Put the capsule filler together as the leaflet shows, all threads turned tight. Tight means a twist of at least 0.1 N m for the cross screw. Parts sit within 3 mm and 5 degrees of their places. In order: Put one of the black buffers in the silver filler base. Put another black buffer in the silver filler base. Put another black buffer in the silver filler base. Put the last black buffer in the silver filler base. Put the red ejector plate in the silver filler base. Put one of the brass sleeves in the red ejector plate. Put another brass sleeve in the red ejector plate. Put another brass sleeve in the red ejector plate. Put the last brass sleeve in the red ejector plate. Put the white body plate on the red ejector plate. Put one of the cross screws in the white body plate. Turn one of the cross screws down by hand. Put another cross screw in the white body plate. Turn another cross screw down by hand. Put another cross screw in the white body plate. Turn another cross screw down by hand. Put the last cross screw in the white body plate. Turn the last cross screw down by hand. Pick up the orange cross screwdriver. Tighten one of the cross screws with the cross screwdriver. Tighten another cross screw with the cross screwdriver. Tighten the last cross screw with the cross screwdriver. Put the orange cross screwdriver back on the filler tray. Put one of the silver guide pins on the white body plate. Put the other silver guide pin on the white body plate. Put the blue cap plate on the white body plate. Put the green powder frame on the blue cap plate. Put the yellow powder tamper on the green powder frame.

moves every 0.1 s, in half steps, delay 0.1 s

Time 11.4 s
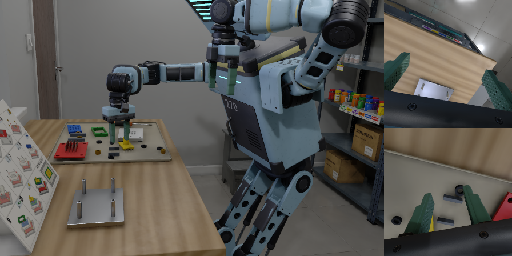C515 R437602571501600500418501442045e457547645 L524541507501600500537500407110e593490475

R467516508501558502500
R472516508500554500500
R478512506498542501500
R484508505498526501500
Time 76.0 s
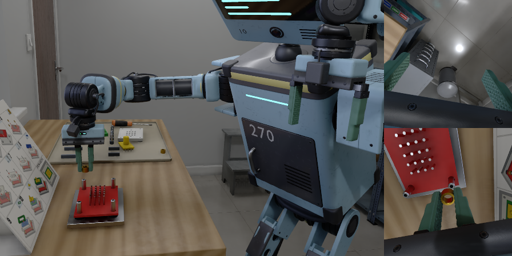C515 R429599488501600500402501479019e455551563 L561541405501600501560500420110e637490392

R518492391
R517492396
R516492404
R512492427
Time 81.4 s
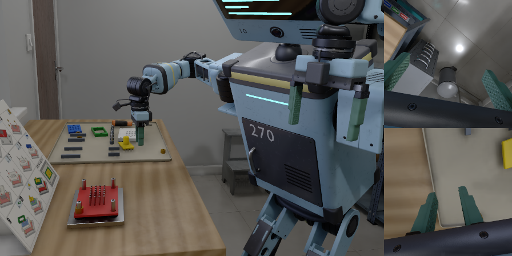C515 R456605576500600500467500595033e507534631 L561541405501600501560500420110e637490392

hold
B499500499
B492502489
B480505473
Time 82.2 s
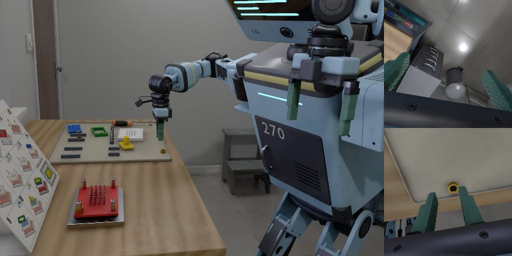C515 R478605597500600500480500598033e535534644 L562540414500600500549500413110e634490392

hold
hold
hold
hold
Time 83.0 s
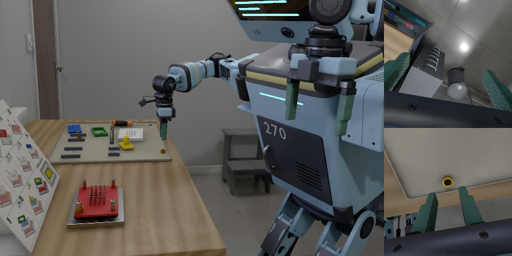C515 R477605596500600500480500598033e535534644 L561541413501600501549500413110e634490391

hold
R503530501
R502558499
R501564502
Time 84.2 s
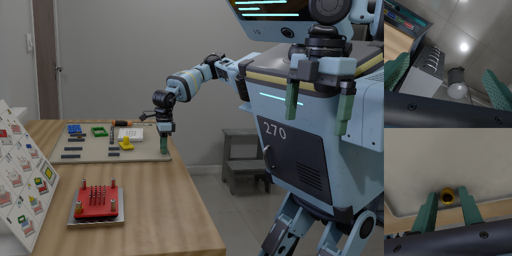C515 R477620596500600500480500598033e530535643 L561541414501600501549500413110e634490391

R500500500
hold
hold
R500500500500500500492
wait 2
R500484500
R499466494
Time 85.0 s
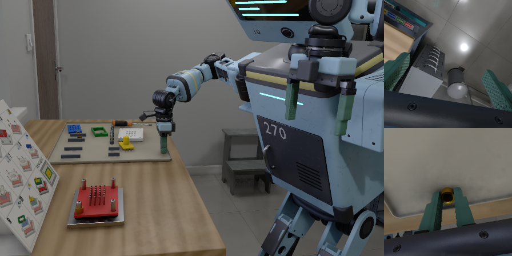C515 R477620596500600500480500598019e530535643 L561541414501600501549500413110e634490391

R495448477
R494438455e482512494
R489450427e453524484
R484472404e424530471
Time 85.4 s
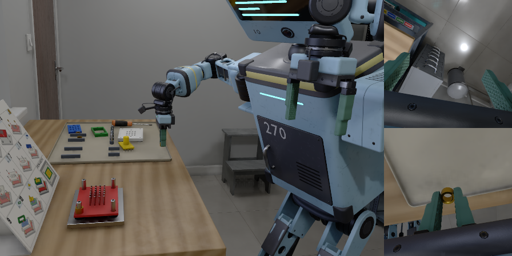C515 R476608589500600500480500598019e527536642 L561541414501600500549500413110e634490391

R482486394e411532461
R482492394
R482492394
R484492393
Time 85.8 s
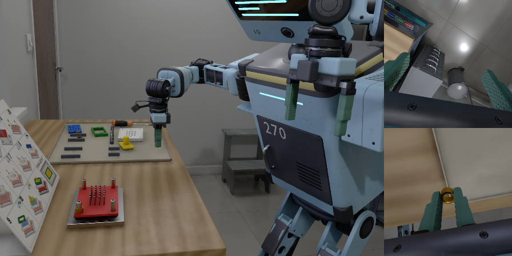C515 R472605567501600500480500598019e507543632 L561541414501600500549500413110e634490392

R484492393
R482492394
R482492394
R484492393e432516408
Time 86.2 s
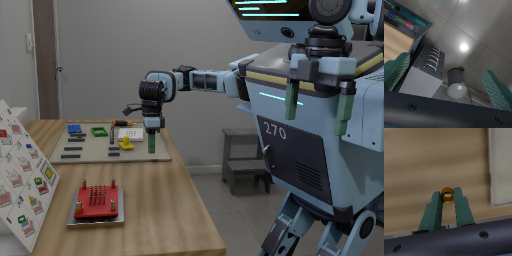C515 R469603547501600500480500598019e494549620 L561541414501600500549500413110e634490392

R484492393
R482492394
R482492394
R482492394
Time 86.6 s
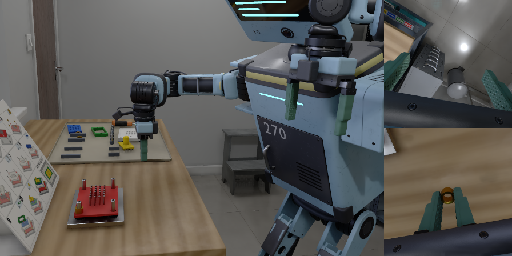C515 R465601523501600500480500598019e480552599 L561541414501600500549500413110e634490392

R484490393
R484490393
R485492394
R483492395
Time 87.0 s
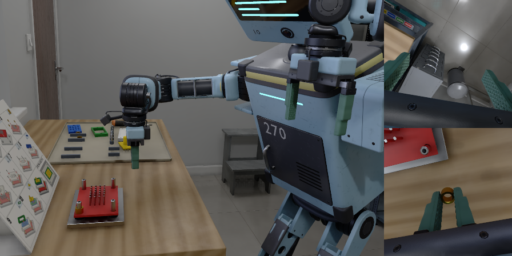C515 R461599498501600500480500598019e473553570 L561541414501600500549500413110e634490392

R482492394499500503500
R482492394
R484492400
R484494409
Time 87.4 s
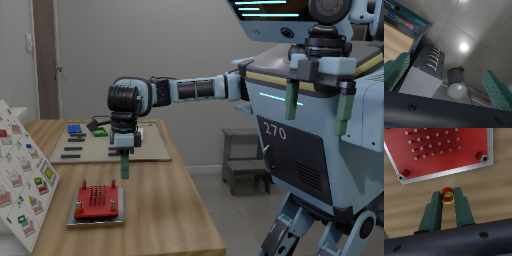C515 R458597475501600500480500598019e474551547 L561541414501600500549500413110e634490392

R488496430
R491496454
R495498480
hold
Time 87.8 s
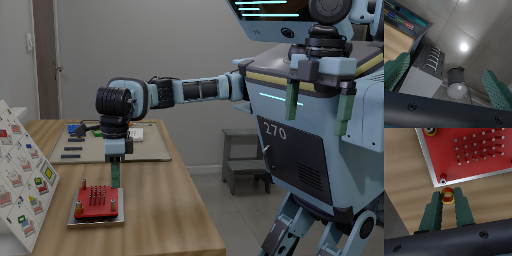C515 R455596461500600500480500598019e477550535 L561541413501600500549500413110e634490392

hold
hold
R498522497
R497542495
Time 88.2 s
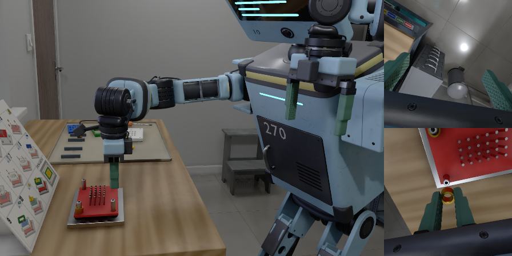C515 R455596461500600500480500598019e477550535 L561541414501600500549500413110e634490391

R498542497
R497528499
R498526501
R501528502
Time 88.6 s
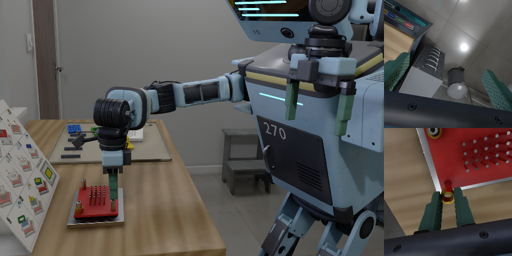C515 R455604461500600500480500598019e478553534 L561541414501600501549500413110e634490391

R500532500
R500532500
R500526500
R500514500500500500514
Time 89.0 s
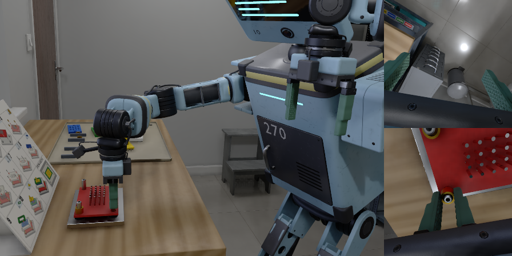C515 R455612461500600500480500598019e479557534 L561541414501600501549500413110e634490391

R500506500
hold
hold
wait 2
R500484500
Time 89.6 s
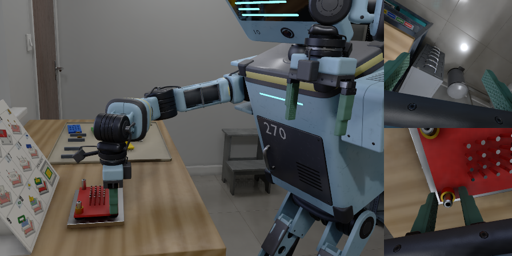C515 R455613461500600500480500598033e479558534 L561541414501600501549500413110e634490391

R500464504
R499442522500496500500
R498434546500492500500
R497454577500488500500
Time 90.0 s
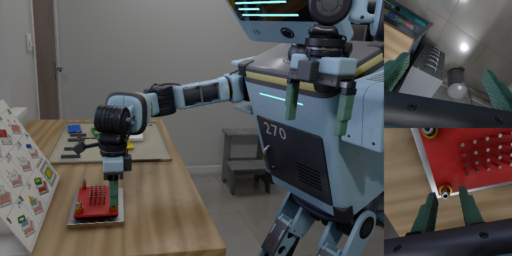C515 R455604464500600500478500597033e476553540 L561541413501600501549500413110e634490391

R498482600500484500500
R498500611501480497500e483498614
R499502613501480497500
R499504613500480500500
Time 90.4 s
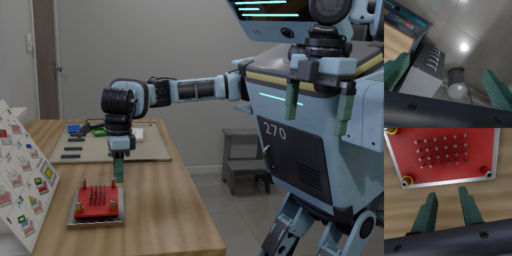C515 R454600485500600500466500594033e472552563 L561541414501600501549500413110e634490391

R499506613500482500500
R498504611502482499500
R498504611502480499500
R498504611502480499500
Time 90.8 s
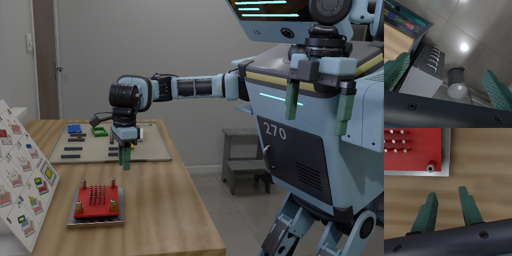C515 R454601509500600500453500588033e476552586 L561541414501600501549500413110e634490391

R498504611499482498500
R498504611499482498500
R496504613502482499500
R498502611502480499500
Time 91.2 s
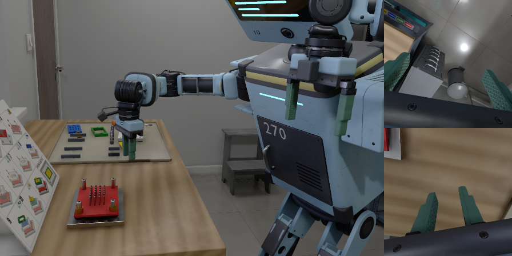C515 R453602534500600499441501581033e485551607 L561541414501600501549500413110e634490391

R498504611500480500500
R498504611500482500500
R498504611500482500500
R498502611500482500500
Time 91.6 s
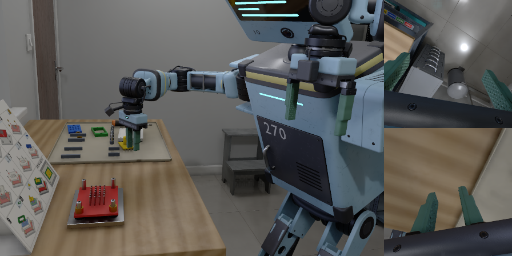C515 R453602555500600500431500573033e494548620 L561541414501600501549500413110e634490391

R498502611500480500500
R498504611500480500500
R496504613500482500500
R496504613502482499500
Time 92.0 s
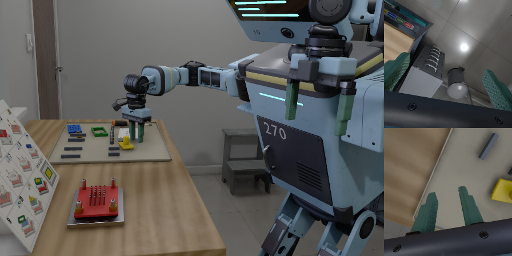C515 R453603579500600500422500562033e508543633 L561541414501600501549500413110e634490391

R498504611502480499500
R498504611500480500500e548486525
R498502611500482500500e543494521
R498502611500482500500
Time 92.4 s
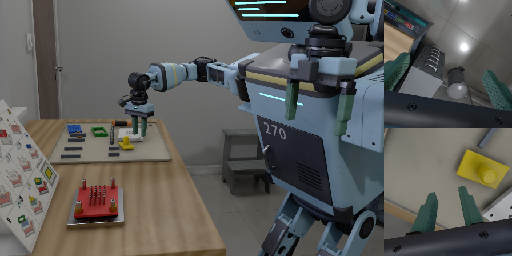C515 R452604606500600500413500549033e522539640 L561541414501600501549500413110e634490391

R498504611500480500500
R496506613500480500500
R497504610500480500500
R496502605500482500500
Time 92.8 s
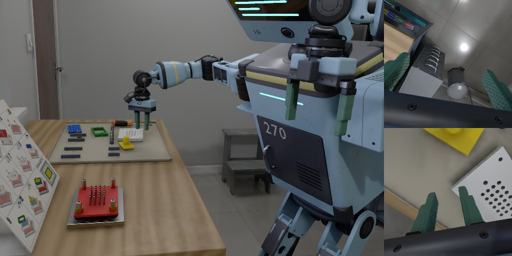C515 R451605631501600500407501536033e527537642 L561541414501600501549500413110e634490391

R497502595501484502500
R498502574501488502500e498510501
R500502549502490499500
R498500524
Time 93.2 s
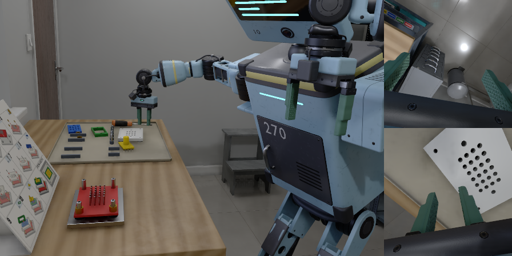C515 R451605649500600499403500526033e527538642 L561541414501600501549500413110e634490391

hold
hold
hold
hold
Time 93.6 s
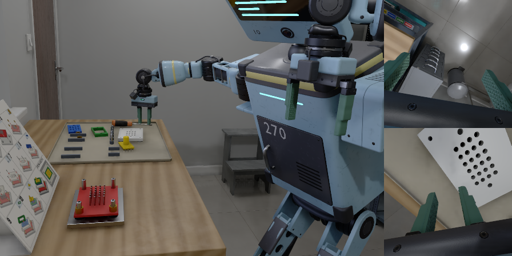C515 R451605651501600500403501524033e526538642 L561541414501600501549500413110e634490391

hold
B500497503
B500492508
B500486514
R498504504 B500481520
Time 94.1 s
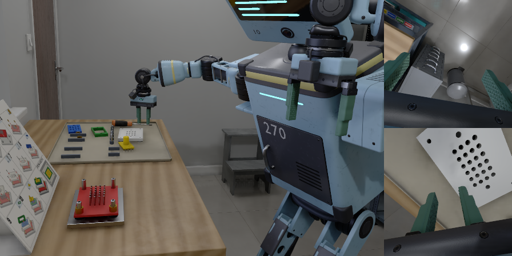C515 R448605650501600500403500523033e522538643 L562541414501600501551500414110e635490395

B500476525
B500472530
B500469533
B500466536
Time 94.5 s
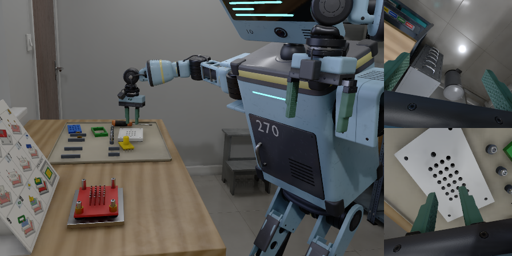C515 R432605647501600500401501515033e506538646 L564541421501600501557500418110e639490409

B500464537
B500464538
B500464538
B500465538
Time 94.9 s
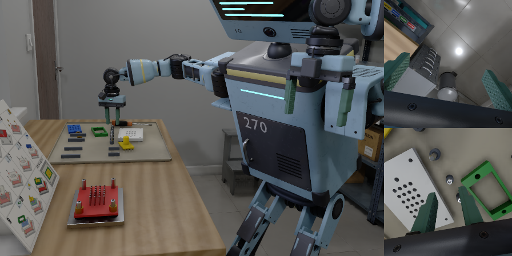C515 R413605643501600500400501506033e489538648 L566541430501600501565500424110e642490423

B500466535
B500469532
B500473529
B500477525
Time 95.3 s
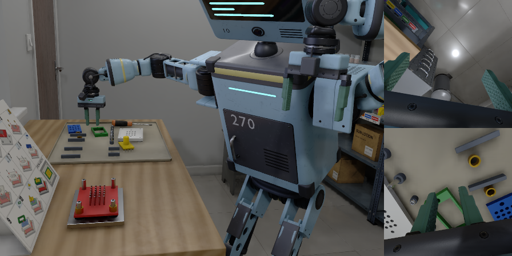C515 R393605635501600500400501495033e468538648 L568541440501600501573500431110e644490440

B500482520
B500487514
B500493508
hold
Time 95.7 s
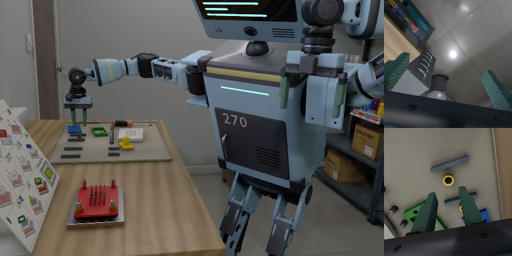C515 R382606629501600500401501489033e456538647 L569541446501600501577500436110e645490451

hold
hold
hold
hold
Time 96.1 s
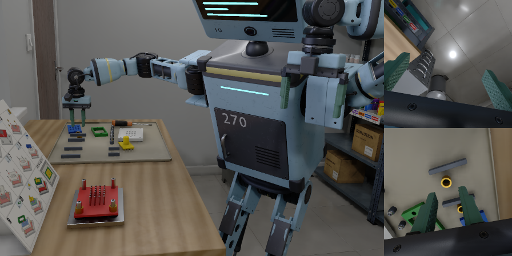C515 R382605628501600501401501488033e455538647 L569541446500600501577500436110e645490451

R503536501
R507566500500498500500
R505566501
R501546502
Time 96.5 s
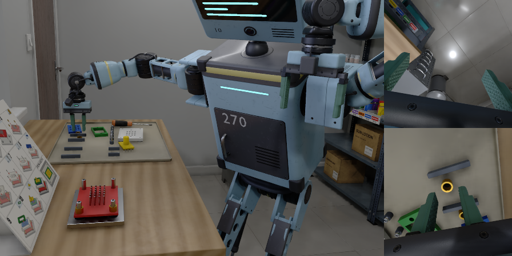C515 R382614628501600501401501487033e454539646 L569541446501600501577500436110e645490451

R500528500
R502516499
R500508500
hold
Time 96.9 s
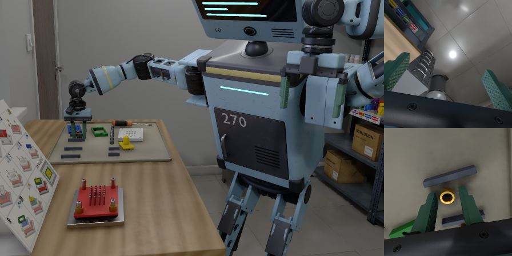C515 R382620628501600500401501487033e453539645 L569541446501600501577500436110e645490451

R500500500
R500500500500500500481
hold
hold
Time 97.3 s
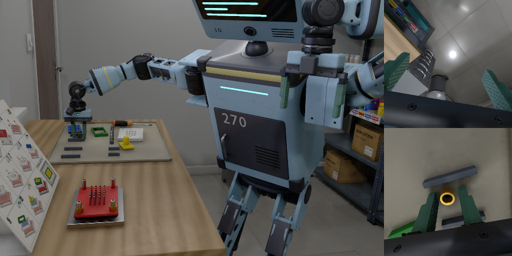C515 R382620628501600500401501487024e453539645 L569541446501600501577500436110e645490451

hold
hold
R500500500500500500492
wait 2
R500484500
R501464497
R504440488
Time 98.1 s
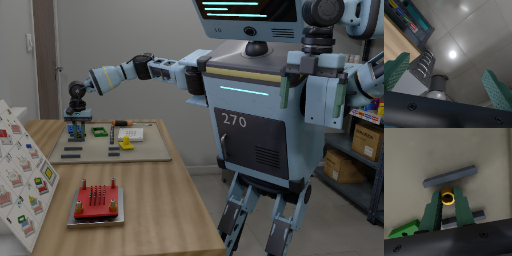C515 R382618628501600501401501487019e454539645 L569541446501600501577500436110e645490451

R509426473e512494512
R518438445e510498508
R525458417
R530478402
